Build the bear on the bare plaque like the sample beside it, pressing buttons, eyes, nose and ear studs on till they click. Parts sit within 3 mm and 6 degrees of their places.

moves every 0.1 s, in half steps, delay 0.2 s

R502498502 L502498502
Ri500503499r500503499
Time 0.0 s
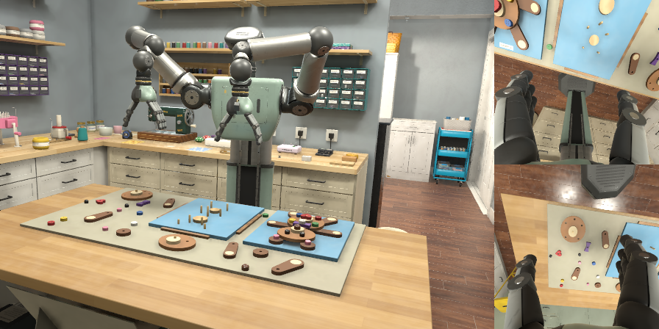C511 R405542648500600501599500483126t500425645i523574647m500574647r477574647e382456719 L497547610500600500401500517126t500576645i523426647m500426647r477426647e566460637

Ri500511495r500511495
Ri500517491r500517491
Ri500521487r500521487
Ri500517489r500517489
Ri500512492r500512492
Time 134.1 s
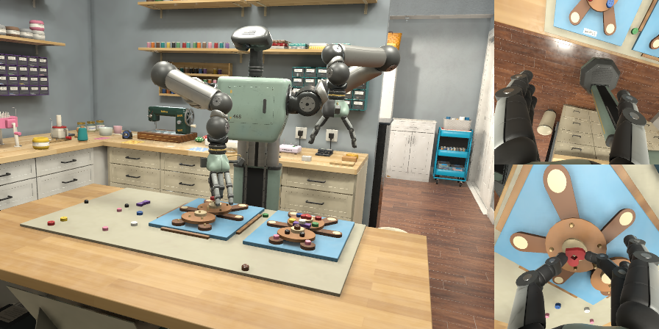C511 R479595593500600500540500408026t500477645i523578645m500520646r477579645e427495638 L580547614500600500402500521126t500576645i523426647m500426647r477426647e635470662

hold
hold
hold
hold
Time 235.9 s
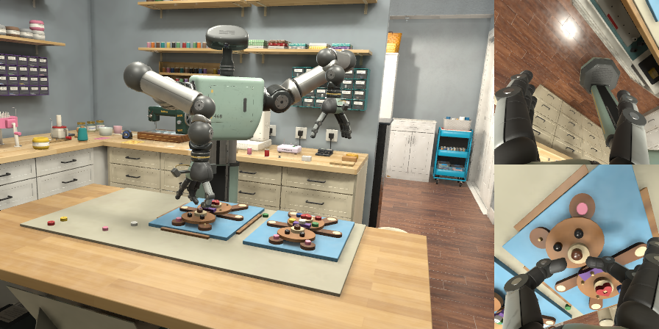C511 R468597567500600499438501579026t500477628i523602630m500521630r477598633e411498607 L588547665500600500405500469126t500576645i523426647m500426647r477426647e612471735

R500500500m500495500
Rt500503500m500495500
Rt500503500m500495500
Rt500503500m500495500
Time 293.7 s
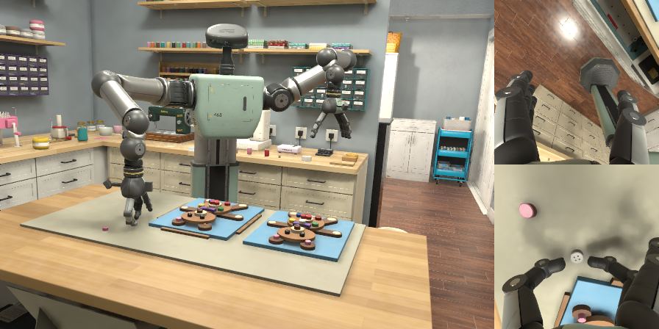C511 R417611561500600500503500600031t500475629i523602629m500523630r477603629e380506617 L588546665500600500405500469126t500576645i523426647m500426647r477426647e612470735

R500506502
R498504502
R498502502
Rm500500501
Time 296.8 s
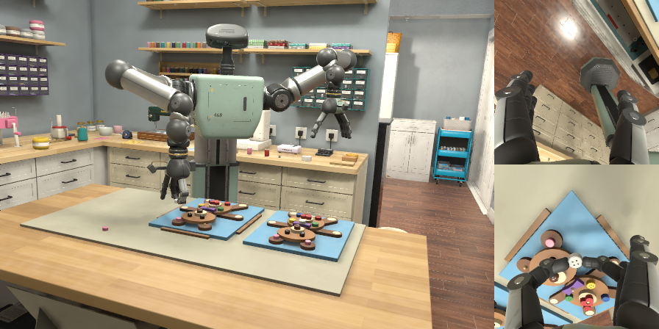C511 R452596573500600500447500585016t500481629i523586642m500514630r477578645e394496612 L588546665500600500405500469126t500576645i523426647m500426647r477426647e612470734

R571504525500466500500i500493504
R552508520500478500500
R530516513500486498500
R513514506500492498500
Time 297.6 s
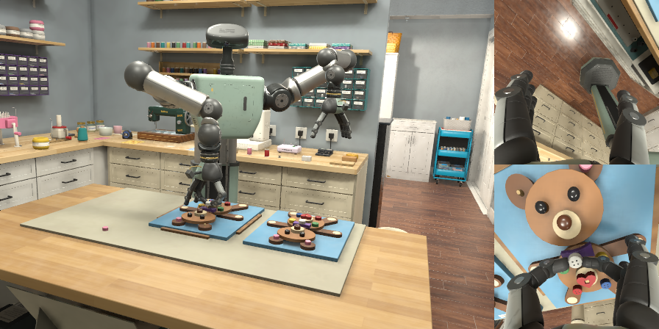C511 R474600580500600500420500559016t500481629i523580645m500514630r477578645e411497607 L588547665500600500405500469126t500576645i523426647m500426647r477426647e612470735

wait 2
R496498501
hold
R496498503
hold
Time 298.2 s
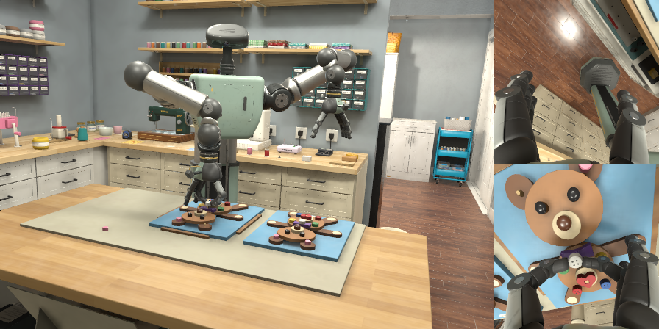C511 R473600580501600500420501560016t500481629i523580645m500514630r477578645e411497607 L588547665500600500405500469126t500576645i523426647m500426647r477426647e612470735

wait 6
R498500502
R497502505
R497504507500502502500
R497504507
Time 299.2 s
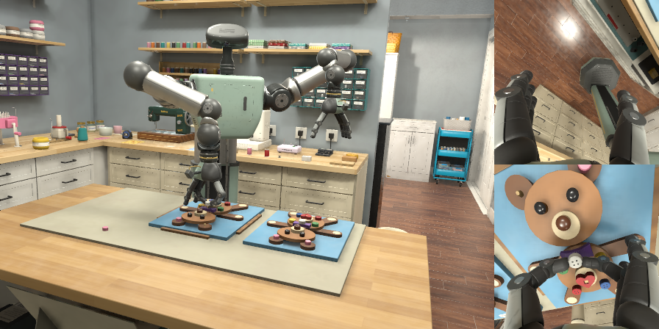C511 R473600580501600500420501560016t500481629i523580645m500514630r477578645e411497607 L588547665500600500405500469126t500576645i523426647m500426647r477426647e612470735

R499504504
R498504502
R498504502
R498506502
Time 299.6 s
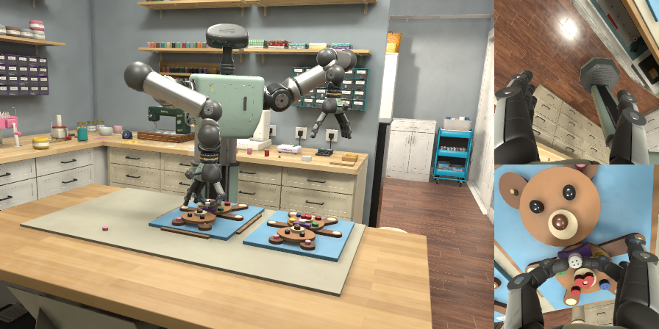C511 R473601581500600500420500560016t500481629i523580645m500514630r477578645e411498607 L588547665500600500405500469126t500576645i523426647m500426647r477426647e612470735

R498506502
hold
R498500502
hold
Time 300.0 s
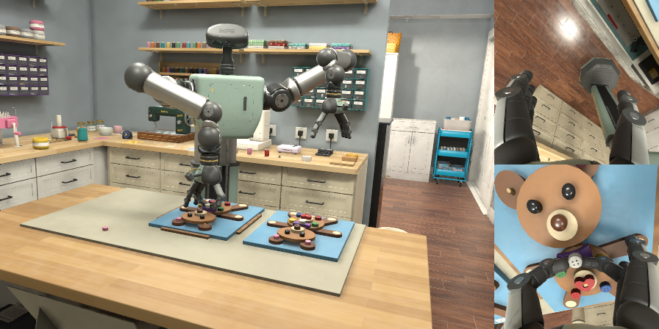C511 R473602581500600500420500560016t500481629i523580645m500514630r477578645e411498607 L588547665500600500405500469126t500576645i523426647m500426647r477426647e612470735

hold
Rt500502499m500496498
Rt500501500m500499500
Rt500499500m500501500
hold
Rt500499500m500501500
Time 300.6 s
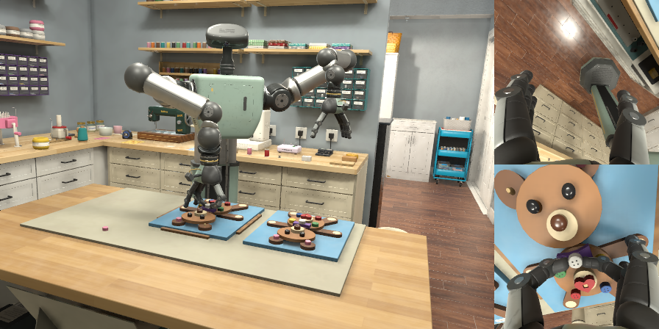C511 R473602581500600500420500560017t500480629i523580645m500515630r477578645e411498607 L588547665500600500405500469126t500576645i523426647m500426647r477426647e612470735

Rt500498500m500501500
Rt500495500i500501499m500505500r500502499
Rt500494500i500512493m500506500r500512494
Rt500497500i500514492r500514492
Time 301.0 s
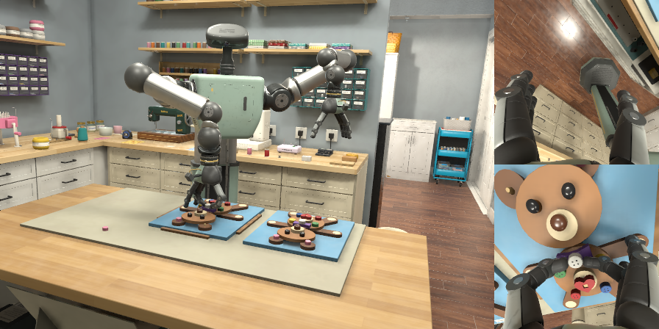C511 R473602581500600500420500560020t500479629i523580645m500516631r477578645e411498607 L588547665500600500405500469126t500576645i523426647m500426647r477426647e612470735

Rt500499500i500515490r500517490
Rt500501500i500512491r500514490
Ri500509492r500511492
R498498498i500507495
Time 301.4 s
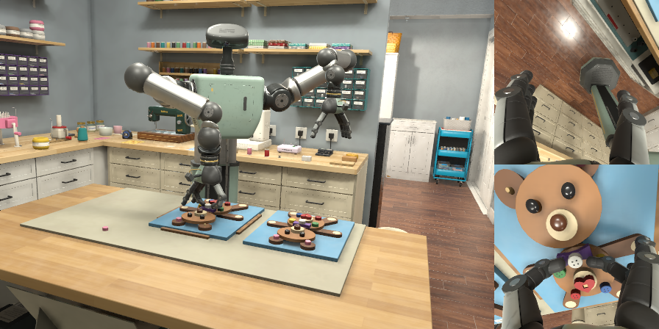C511 R473602581500600500420500560029t500475629i523592637m500522631r477591638e411498607 L588547665500600500405500469126t500576645i523426647m500426647r477426647e612470735

R497496496i500504497
R497492496r500502499
R498486498
R498482500
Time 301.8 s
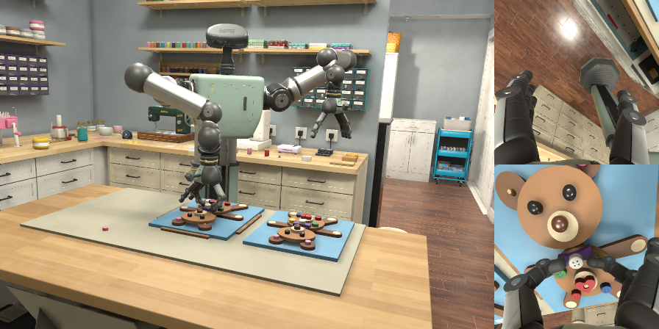C511 R473602581500600500420500560029t500476629i523602629m500522631r477602630e411498607 L588547665500600500405500469126t500576645i523426647m500426647r477426647e612470735

R498482502
R498484502e502490502
Rr500502498e502490502
hold
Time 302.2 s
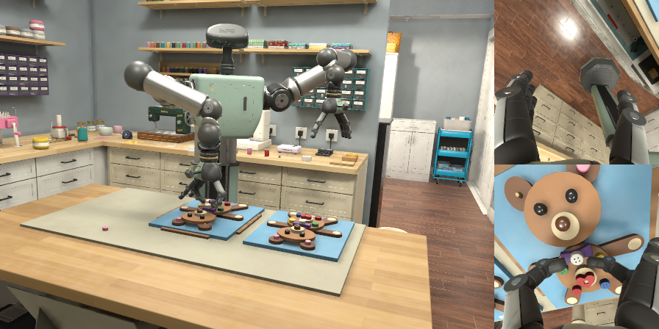C511 R473599580500600500420500560029t500476629i523603629m500522631r477601631e411497607 L588547665500600500405500469126t500576645i523426647m500426647r477426647e612470735

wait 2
R498498502t500503500m500497500r500502498
Rt500505500m500495500
Rm500495500
R498498502t500504500m500495500r500502498
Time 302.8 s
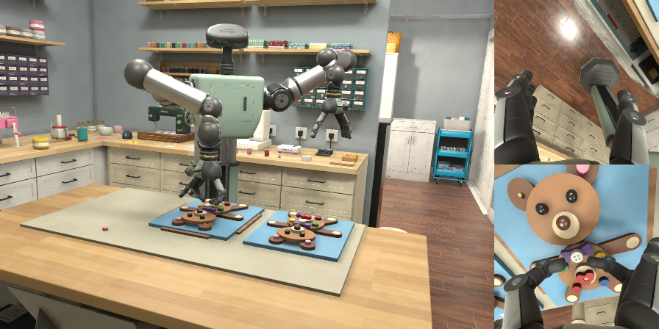C511 R473598580500600500420500560028t500476629i523603629m500522631r477601631e411495607 L588547665500600500405500469126t500576645i523426647m500426647r477426647e612470735

Rt500503500m500495500
R498500502t500503500m500495500
Rt500503500m500495500
R498502502t500504500m500495500
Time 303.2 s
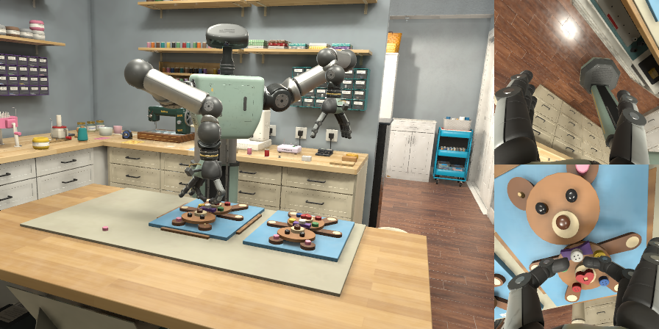C511 R473598580500600500420500560017t500481629i523603629m500516631r477600631e411495607 L588547665500600500405500469126t500576645i523426647m500426647r477426647e612470735

R498502502t500504500m500495500
R498506500t500504500m500495500
R498516500500500498500t500504500m500495500
R498524502t500505500m500495500
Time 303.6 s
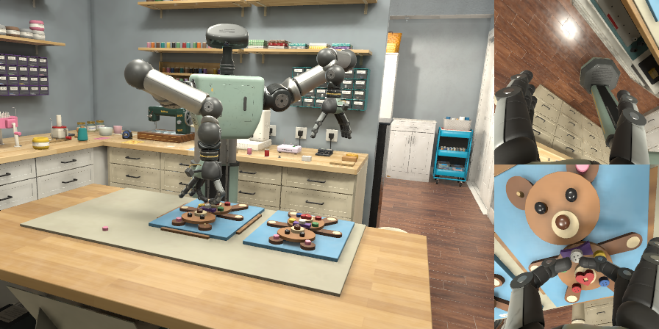C511 R473599581500600500420500560008t500484629i523603629m500510631r477600632e411496607 L588547665500600500405500469126t500576645i523426647m500426647r477426647e612470735

R496526503
R496530503t500503501
R495530505
R495528505
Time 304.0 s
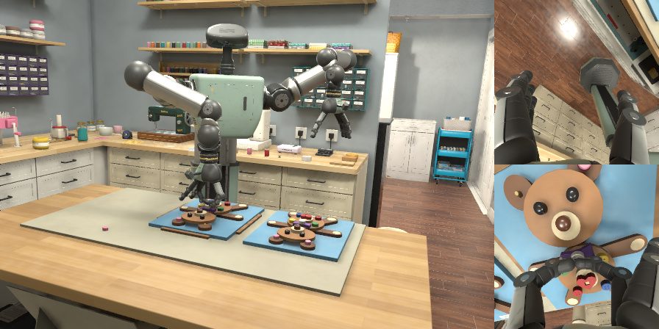C511 R474601580501600499420501560000t500489628i523603629m500505629r477600632e411497607 L588546665500600500405500469126t500576645i523426647m500426647r477426647e612470734

R495516505
R495502505
R495502505t500502502
Rt500503501
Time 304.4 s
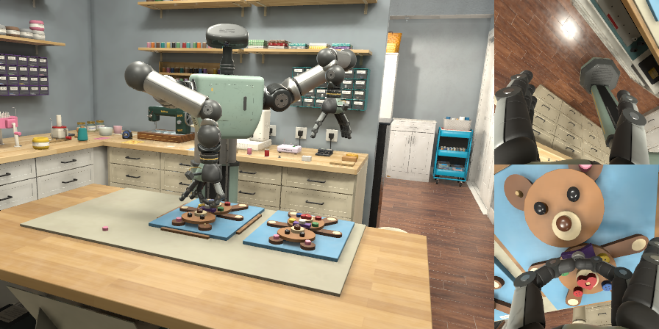C511 R474601580501600499420501560000t500490627i523603629m500505628r477600632e411497607 L588547665500600500405499469126t500576645i523426647m500426647r477426647e612470734

R495504505t500504501
Rt500499500m500500501
R493502505t500501499m500498499r500503497
R488490502502504500500t500497499m500502499
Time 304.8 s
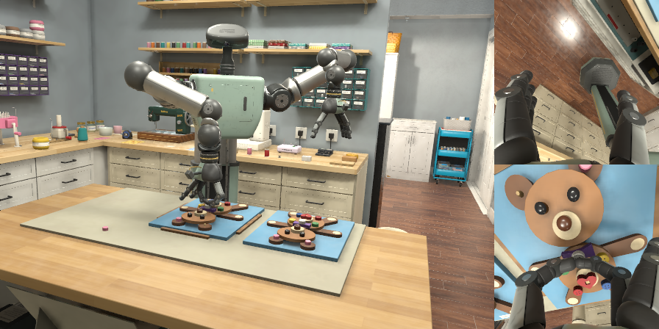C511 R474600580501600500420501560000t500491629i523603629m500505630r477600632e411497607 L588547665500600500405500469126t500576645i523426647m500426647r477426647e612470735

R479476497500510500500t500492501m500511501
R457472484500522500500t500488500m500516500r500504496
R431480474500536500500t500489501m500514501r500503497
R413488463500552500500t500492500m500509500
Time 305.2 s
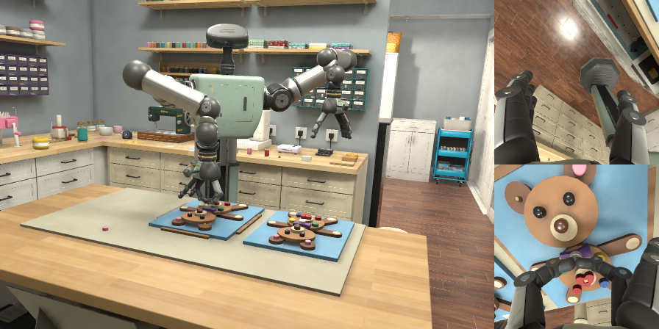C511 R472598580501600500422500563002t500488629i523602629m500507630r477600632e409496608 L588547665500600500405500469126t500576645i523426647m500426647r477426647e612470735

R402494457500564500500t500496500e444504517
R402498459500570500500r500503498
R407498462500570500500
R410500466500570500500r500503497
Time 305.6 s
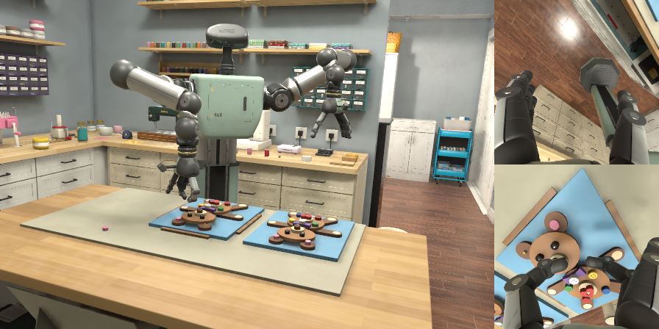C511 R454595572501600500451500587025t500478629i523602629m500521631r477599632e397496611 L588546665500600500405500469126t500576645i523426647m500426647r477426647e612470735

R411498463500570500500
R411498463500570500500
R409500464502568502500
R407500462500568502500
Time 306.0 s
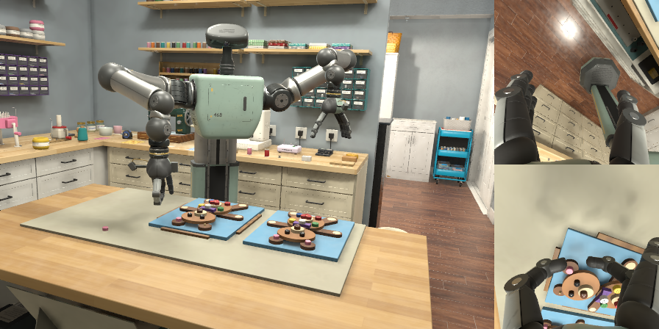C511 R432595562501600500510500600027t500477629i523602629m500521630r477602629e384500616 L588546665500600500405500469126t500576645i523426647m500426647r477426647e612470735

R402502459500568500500e489506506
R405510460500560500500e496512501
R414520465500548500500e503518495
R437536475498528502500e511528490
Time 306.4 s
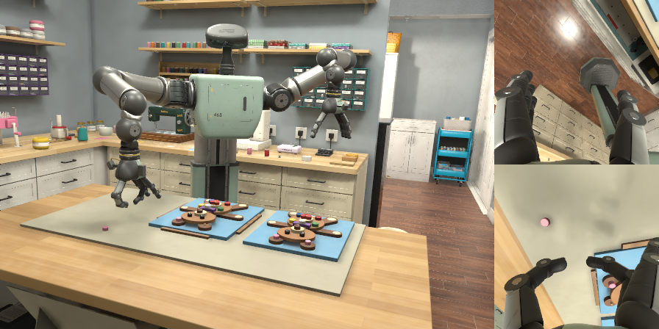C511 R411596553501600501558499582027t500477629i523602629m500521630r477603629e381503617 L588547665500600500405500469126t500576645i523426647m500426647r477426647e612470735

R461546486498512502500e513528490
R485544494
R496532501
R500516502
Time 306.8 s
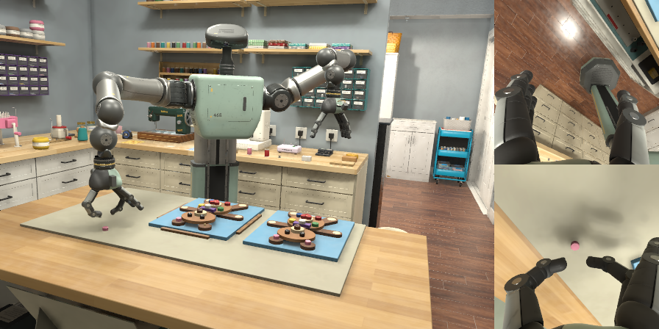C511 R399603548500600501572499569027t500477629i523602629m500521630r477603629e382507616 L588546665500600500405500469126t500576645i523426647m500426647r477426647e612470735

R500504502
hold
hold
hold
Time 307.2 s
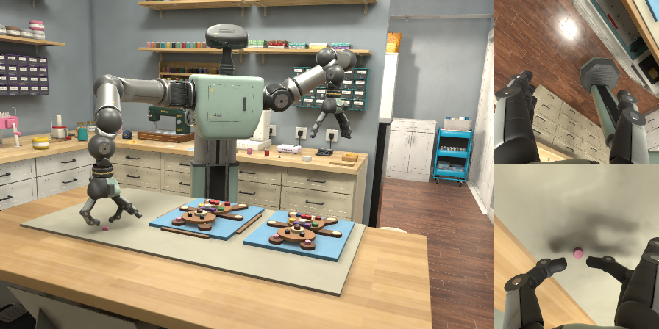C511 R399608548500600500572500569027t500477629i523602629m500521630r477603629e383509615 L588546665500600500405500469126t500576645i523426647m500426647r477426647e612470735

hold
R503498504
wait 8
R501504506
R499510508
R499516506
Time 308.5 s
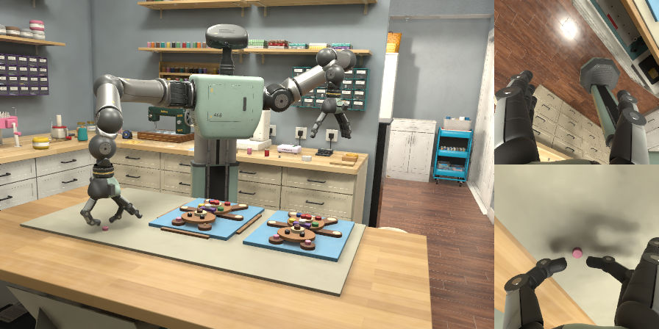C511 R399608548500600500572500570027t500477629i523602629m500521630r477603629e383509615 L588546665500600500405500469126t500576645i523426647m500426647r477426647e612470735

R500516502
R500514502
R500510502
R500506502
